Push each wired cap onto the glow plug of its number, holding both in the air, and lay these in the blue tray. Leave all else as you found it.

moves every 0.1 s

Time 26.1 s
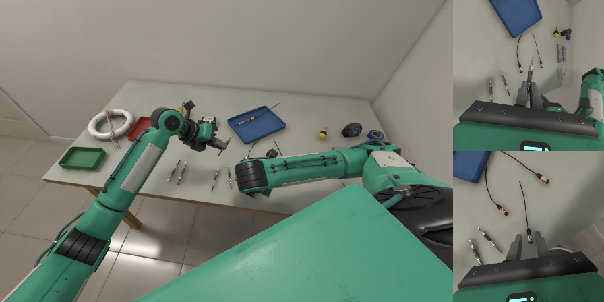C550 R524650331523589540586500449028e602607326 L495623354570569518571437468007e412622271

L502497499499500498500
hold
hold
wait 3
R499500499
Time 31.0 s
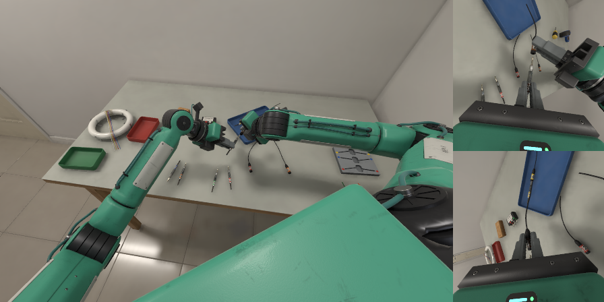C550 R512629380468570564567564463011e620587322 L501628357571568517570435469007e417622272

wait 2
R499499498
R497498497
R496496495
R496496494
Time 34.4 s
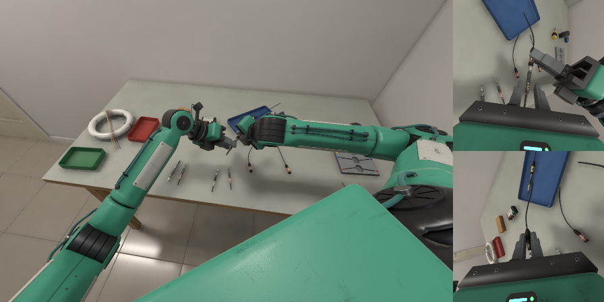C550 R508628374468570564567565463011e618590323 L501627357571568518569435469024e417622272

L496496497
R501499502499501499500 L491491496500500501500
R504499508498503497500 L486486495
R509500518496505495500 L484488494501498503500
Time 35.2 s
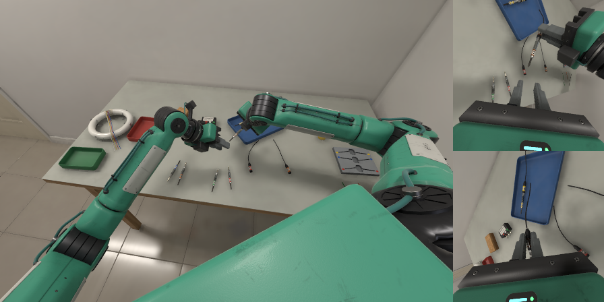C550 R516630390489581557569548445011e610590330 L495625354560575526579445474024e411621271

R520501541490512488500 L504514492503491511500e505504498
R520501540490512488500 L504514492503492511500
R519501540491512488500 L504515492503492511500
R519500540491512488500 L503515492503491511500
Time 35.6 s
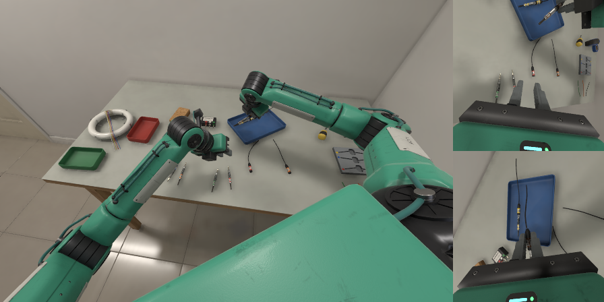C550 R524631408513589545564527428011e599591338 L496631351544582536590460482024e412623270

R519500541490512487500 L504514492503491511500
R519505539491511488500 L504514492502491511500
R517513536492511489500 L504514492502492511500
R514523528494509491500 L503514491503492512500
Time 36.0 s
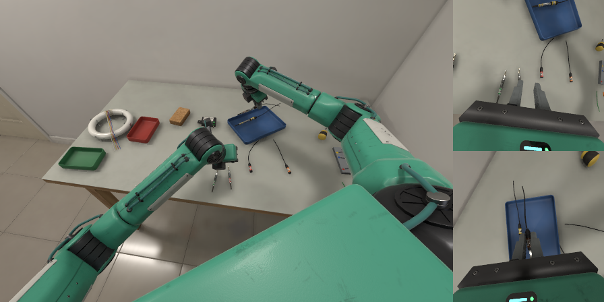C550 R532634425534590528554506416011e583589346 L498638348525587543597475493024e416623270

R508533517496505494500 L503514491503491512500
R504540507499502497500 L503514491503491511500
R502544501 L504514491503491511500
R500539499 L503516492502492510500
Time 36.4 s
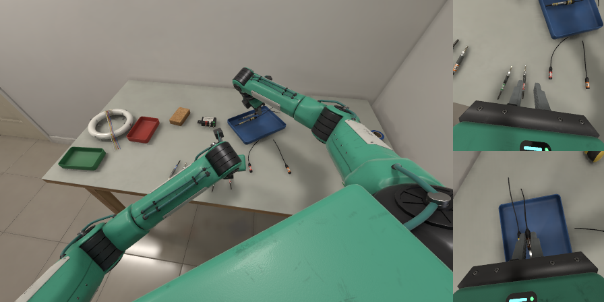C550 R535650430540589522549499413011e574593347 L499644345505587549600492505024e421624271

R499531498 L503519493502494508500
R500521499 L500519496501496505500
R500515498 L500513497e506505496
R499508498 L500507498
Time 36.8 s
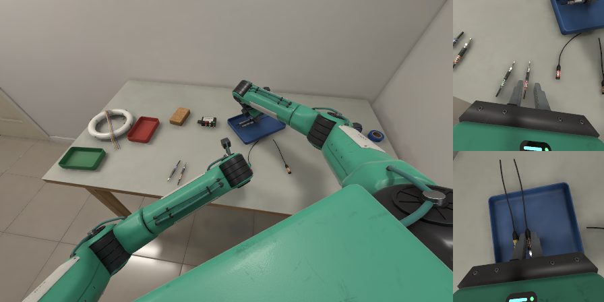C550 R535661430540589523550500413011e571598345 L500651343495586550599500511024e424625271

L500503498500500500500
R500499499
hold
hold
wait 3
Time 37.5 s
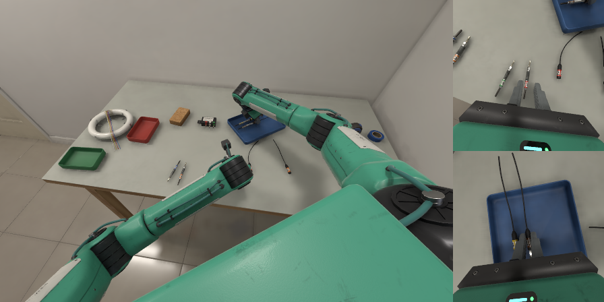C550 R534662430540589523550500413011e571598345 L500652343495586550599500511024e424626270

hold
hold
R500498498500500500510 L499503500
R500497498500500500509 L499508501
R499492498 L498515503
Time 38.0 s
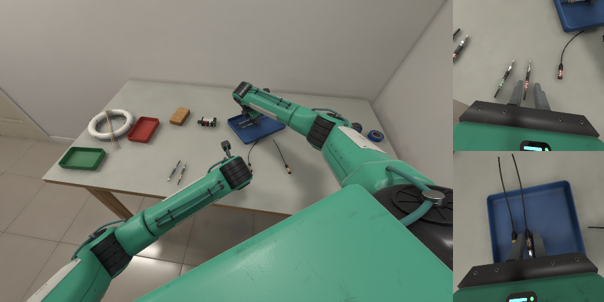C550 R535661430540589523550500413020e571598345 L500655344495586550599500511024e424626270

R499485498 L498518504500499500500
R498472498 L498517502
R497461496500499500508 L499513500
R496457486500494500500 L499510499
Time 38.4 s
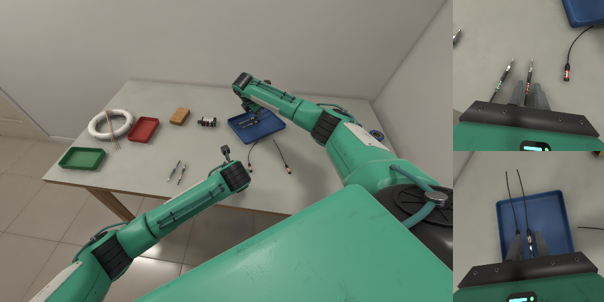C550 R534649429540589524551500414028e574595346 L499662345494586550599500512024e425628268

R494462475500489500500e527488497 L499508499
R493476466500485500500
R493490462500482500500 L500500499500500500476
R492501461500481500500 L500499499
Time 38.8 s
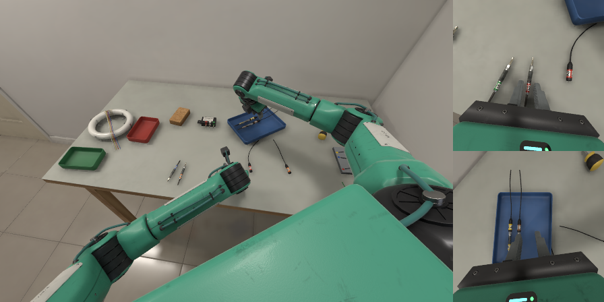C550 R531641415533588532569500428028e587591343 L499663345494586550599500512012e425628268

R492503461500481500500 L499498499
R492503460499481500500 L499493499
R492503460499481500500 L499486499
R491503461500481500500 L499474499501501498500
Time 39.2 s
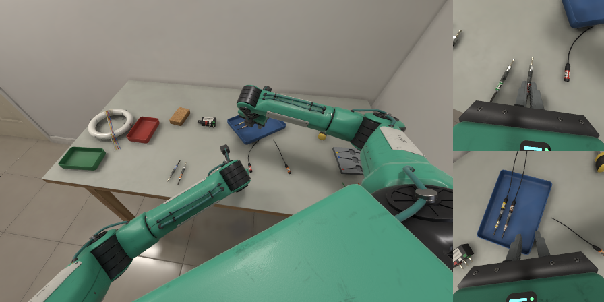C550 R528643399523589540586500449028e598591338 L499660345494586550599500512007e424627269

R492503460500481500500 L498465499500503495500
R492502460500481500500 L496462499499506490500
R491503460500482500500 L494465500499508486500e481499495
R491503461500482500500 L493472500499509484500
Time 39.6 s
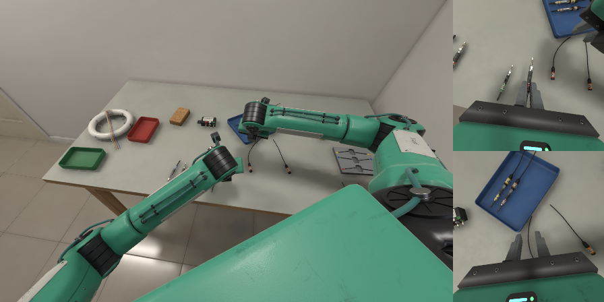C550 R524644383512588545597500474028e606590333 L498645346512586549599484503007e418626269

R491503460499481500500 L493477499499509483500
R492502460499481500500 L494479499499509483500
R492503460500482500500 L495480499499509484500
R492507462500483500500 L494480499498509484500
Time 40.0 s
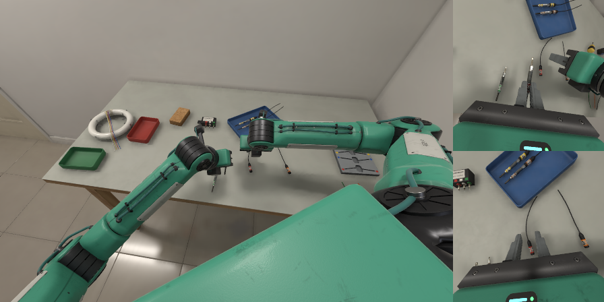C550 R521646367500588547600500501028e613588329 L496637346538581544592461491007e410627265

R493511467500485500500 L493480499498509484500
R496513480500490500500 L493480499499509483500
R498513491 L493480499499508484500e491505491
R499508498 L494483499499507487500
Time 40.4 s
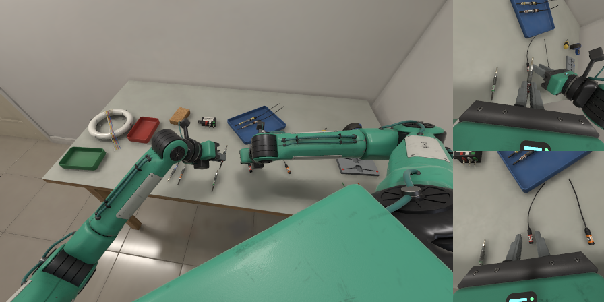C550 R520651360494588546599500513028e615589327 L493629346561571536579441482007e404627261

L495487499499505490500
L497492499500503494500
hold
hold
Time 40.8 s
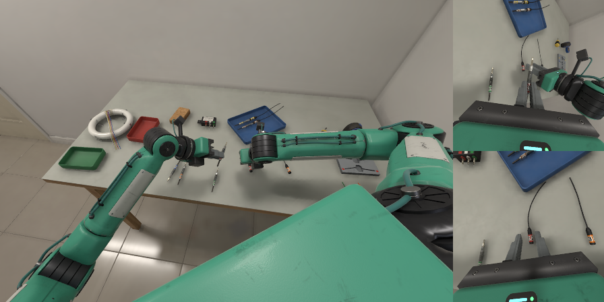C550 R520651360494588546599500513028e615589326 L492627346567566533574436479007e403628260

hold
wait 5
R499504500 L500499499
R499509501 L501499499
R500516502 L501500499
